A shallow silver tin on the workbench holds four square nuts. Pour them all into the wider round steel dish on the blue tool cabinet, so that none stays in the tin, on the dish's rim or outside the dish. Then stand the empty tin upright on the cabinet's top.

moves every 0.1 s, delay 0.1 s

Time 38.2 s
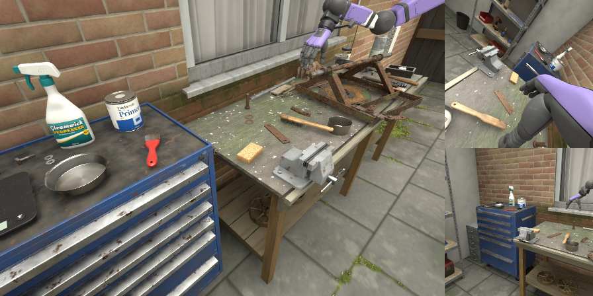C536 R598574500499600500424499435093t515490622i521603619m504605623r487605619l472601598e681543539

hold
Rt500498500i500502499
Rt500491498i500510495m500506497r500503499
Rt500482493i500519489m500516491r500511494l499506496
Rt500477486i500522483m500522484r500518489l498513490
Rt499482486i500516486m500520483r500524482l497519482
Ri500509489r500514488l497517482
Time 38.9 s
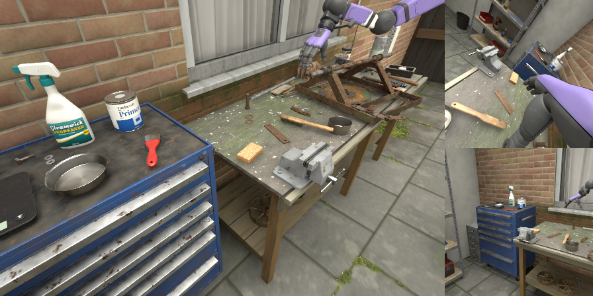C536 R598574500499600500424499434093t515469613i521624607m504623611r487619612l470610592e681543539

Rt500496494m500506494
Rr500503496
Rt501500499i500499501m500500501r500501499l501500500
R501501499499501501500t500504503i500495505m500495505r500495504l502496505
R503501499499503502500t500505503r500494505
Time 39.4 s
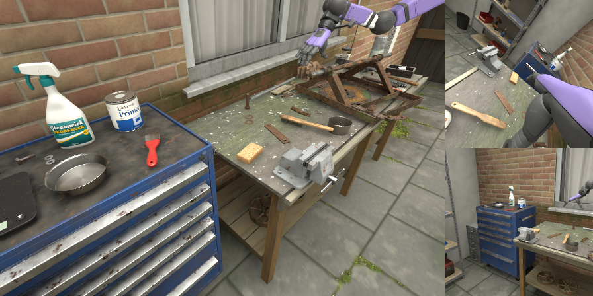C536 R598574500499600500424499435093t515463605i521629600m504632603r487631601l468623578e681543539

R508503498497506504500t500505504i500495505m500495505r500495504l501497504
R512504496496508507500t500501500i500499500m500499500l501498503
R519506495494511508500t500510507i500494504m500496502r500499501
R525505494492514508500t500501500i500499500m500499500
R530506495491515507500t500510506i500494504m500496502
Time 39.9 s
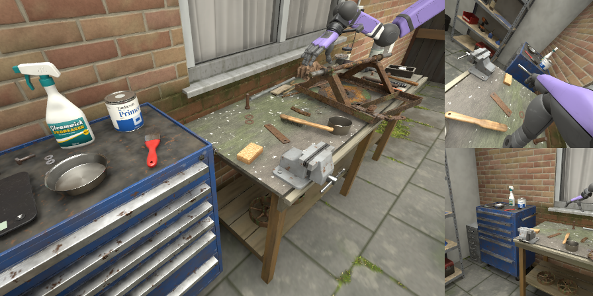C536 R604575498488599493417486447093t515471611i521622606m504625608r487625606l470619584e690556538

R532507495490515506500t500498498i500501500m500500501
R532508495489515504500
R532511495488516501500
R530515495488516499500
R529518495487515497500
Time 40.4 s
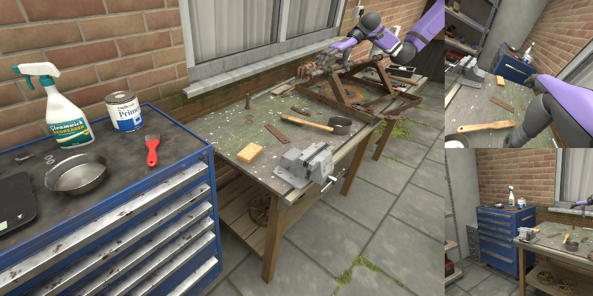C536 R622580496478595477406473480093t514471610i521623606m504625610r487625606l470618584e721580534

R527521495487514496500
R523522496487514496500
R521525496488514495500
R519527497488514495500
R517530498488515495500
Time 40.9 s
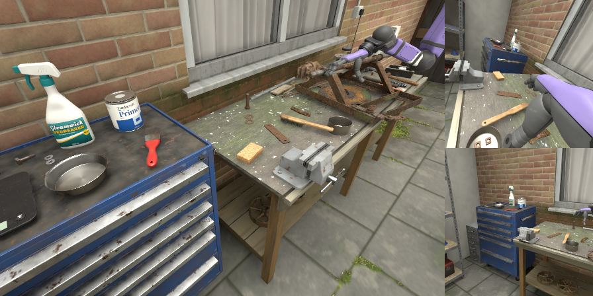C536 R633591493479590462402480507093t514471610i521623606m504625610r487625606l470618584e741586532

R516531498489516495500
R513531498491517495500
R511532498492517496500
R509532499493518496500
R507532499494519496500
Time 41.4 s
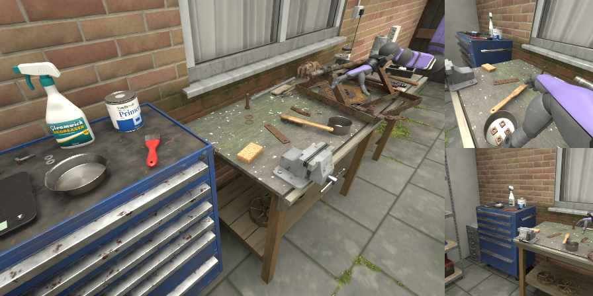C536 R640607492474584453407492537093t514471610i521623606m504625610r487625606l470618584e756588533

R505527498496518497500
R505523499498515497500
R505517500499512498500
R503511500500508499500
R502507500500505499500
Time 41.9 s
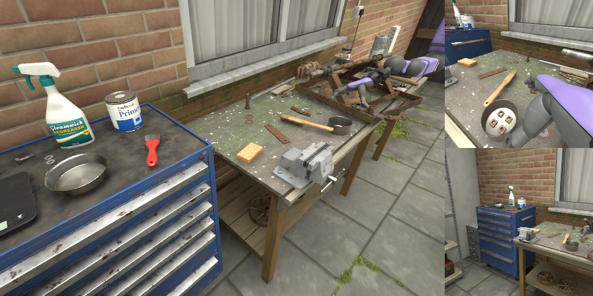C536 R643619491466583456420500561093t514471610i521623606m504625610r487625606l470618584e756588531

hold
hold
R499500500t500501501i500499501m500499501r500499501l500499501
R497505497t501503504i500495504m500495504r500495504l501496504
R494512494t500505505m500495504l501496504
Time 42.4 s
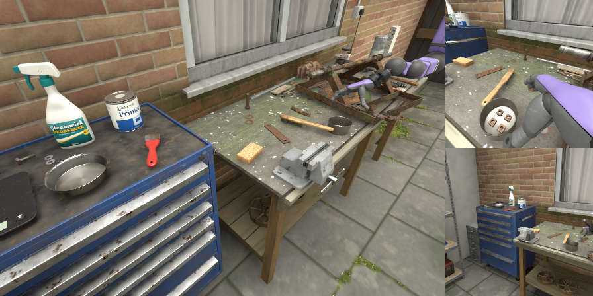C536 R643621491465583457422500563093t514471610i521622607m504624610r487624607l470618585e755588531

R490521491t501504504i500498501m500499500
R487526489t500510506i500495502m500497500
R488526488t500500501i500499500m500499501
R490523489t500504502i500497502m500498501
R492520490t501510503i500494503m500496502
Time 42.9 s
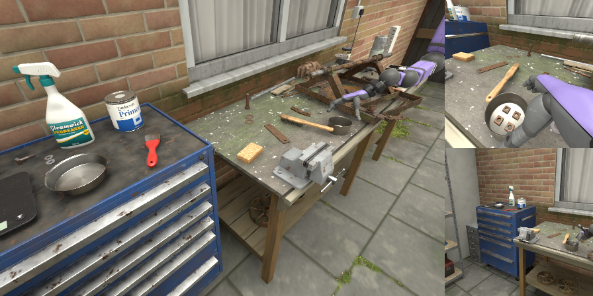C536 R638632486466584457422500563093t515479617i521616610m504619613r487620610l471614588e751588528

R493517492t500494497i500500501m500498502r500497502l500499501
R494513493t500498499i500493505m500491507r500489508l500491507
R496511495t499504502i500492506m500491507r500488508l500491507
R498506497i500489507m500489507r500487506l501491507
R499502499m500488504r500483503l501490507
